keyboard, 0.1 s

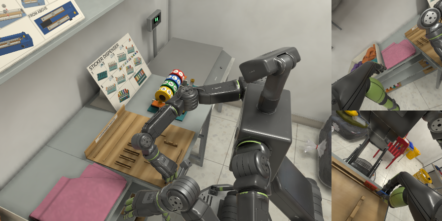R 11 969 634, -1 100 1, 92 1 -38, 1, tips 15 38 125, 24 53 126, 6 54 125, -10 40 64, -22 39 59. L -49 772 377, 1 100 0, 95 -1 -31, 96, tips 15 12 123, 21 -106 124, 4 -106 125, -13 -107 122, -28 -104 102. Base. Camera 1792, 0 68 73, 100 0 0

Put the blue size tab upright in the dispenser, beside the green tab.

R> r1 x1 ring 0 0 -1 little 0 0 -1
